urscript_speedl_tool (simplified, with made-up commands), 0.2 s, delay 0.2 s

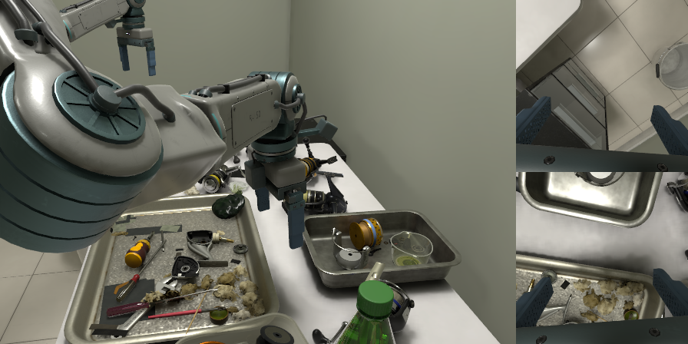R 34 366 585, 7 100 3, 40 0 -92, 110. L -365 267 1295, 0 100 0, -81 0 58, 110. Camera 490, 0 43 90, 100 0 0

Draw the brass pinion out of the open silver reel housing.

right: speedl(in_tool([-0.063, -0.127, 0.058, -0.01, -0.05, 0.37]), a=5)
right: rq_move(0)
left: speedl(in_tool([0.000, 0.000, 0.000, 0.00, 0.00, 0.00]), a=5)
left: rq_move(0)
